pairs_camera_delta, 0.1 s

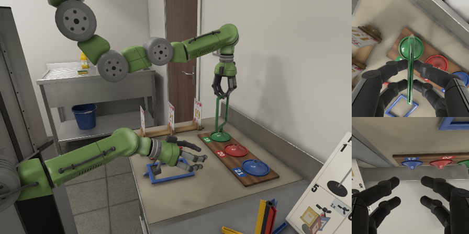R 75 137 741, 88 25 41, -31 -37 88, 33, tips 18 -24 146, 18 25 146, -18 24 147, -18 -25 146. L 216 -102 1002, 1 90 43, 80 25 -55, 3, tips 18 10 146, 18 -9 147, -18 -9 146, -18 10 146. Base. Camera 541, -2 -92 -40

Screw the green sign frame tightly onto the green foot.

R: position x=+0 y=+0 z=+0 rotation rx=+0.0 ry=-0.1 rz=-0.1 grip=+1 thumb thumb_x=+0 thumb_y=+0 thumb_z=+0 index index_x=+0 index_y=+0 index_z=+0 middle middle_x=+0 middle_y=+0 middle_z=+0 ring ring_x=+0 ring_y=+1 ring_z=+0 | L: position x=-1 y=+2 z=+1 grip=-3 thumb thumb_x=+0 thumb_y=-22 thumb_z=-12 index index_x=+0 index_y=+33 index_z=-20 middle middle_x=+0 middle_y=+29 middle_z=-18 ring ring_x=+0 ring_y=-30 ring_z=-18 | base forward=+0 left=+0 turn_left=+0.0
